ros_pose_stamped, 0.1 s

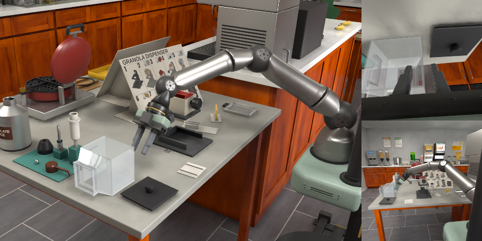R 525 590 107, 1 65 -76, -100 2 0, 32. Base. Camera -173 1479 709, 48 -78 -41, -84 -54 4
pose: {position: {x: 0.5247, y: 0.5898, z: 0.1065}, orientation: {x: -0.657, y: 0.668, z: 0.245, w: 0.249}}
gripper: {position: 0.0324}
base: {forward: 0.0000, left: 0.0000, turn_left: 0.000}

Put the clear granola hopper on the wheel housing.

pose: {position: {x: 0.5243, y: 0.6018, z: 0.0941}, orientation: {x: -0.658, y: 0.667, z: 0.245, w: 0.249}}
